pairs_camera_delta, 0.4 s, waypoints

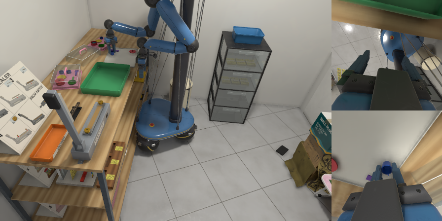R -449 -491 1864, -5 76 64, -80 35 -48, 31. L -166 -272 1605, -5 76 65, 10 -64 76, 94. Base. Camera 890, 6 -76 -65

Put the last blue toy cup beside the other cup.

R: position x=-22 y=-70 z=+23 rotation rx=-0.7 ry=+9.2 rz=+8.2 grip=-5 | L: position x=+0 y=+0 z=+0 | base forward=+0 left=+0 turn_left=+0.0
